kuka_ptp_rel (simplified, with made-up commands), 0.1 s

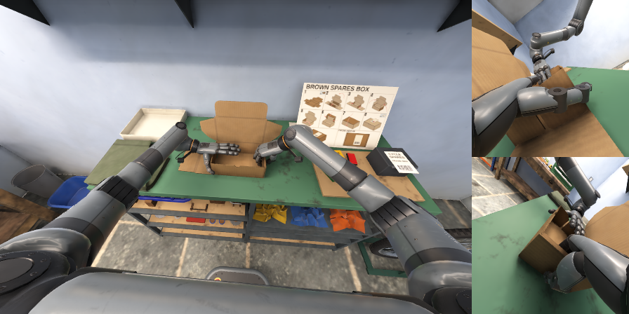R joints 39 39 -41 87 84 -65 -56, 584 -92 24, 8 6 -99, 3 100 6, 5, tips 16 37 121, 24 57 123, 6 59 122, -14 59 120. L joints 40 31 -30 55 116 -76 -85, 588 103 8, -8 -54 -84, -8 84 -53, 96, tips 100 -29 87, 34 -146 93, 6 -153 101, -22 -144 97. Torso joints 717. Base. Head 4 50. Camera 122 3 608, 64 5 -76, 7 -100 0

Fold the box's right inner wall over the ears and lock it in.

R: PTP_REL {A1 -0.04, A2 0.05, A3 0.06, A4 -0.04, A5 0.08, A6 -0.03, A7 -0.12}
R: GRIP(0.0)
